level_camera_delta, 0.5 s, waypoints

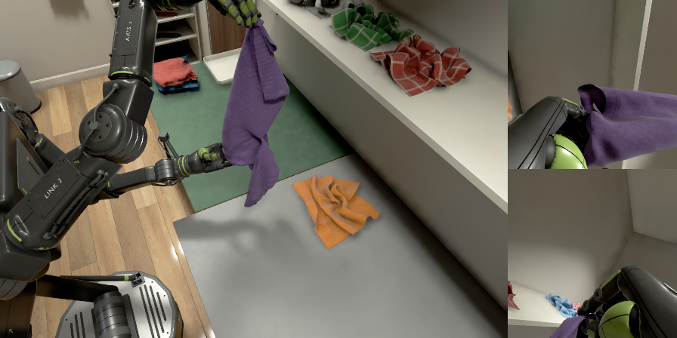R -3 289 623, 77 57 -28, 53 -82 -20, 0, tips 15 38 125, 25 50 126, 2 49 127, -13 46 122, -27 49 110. L -69 658 629, 59 -61 -52, -74 -17 -65, 50, tips 15 -14 125, 21 -79 125, 4 -79 125, -13 -80 122, -28 -82 109. Base. Camera 1803, 0 76 65, 100 0 0

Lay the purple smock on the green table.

R500500500500500501500t503527488i494485494m503490495r500501500 L501497499t500500500i500501500m500500500r500500500 B500499500
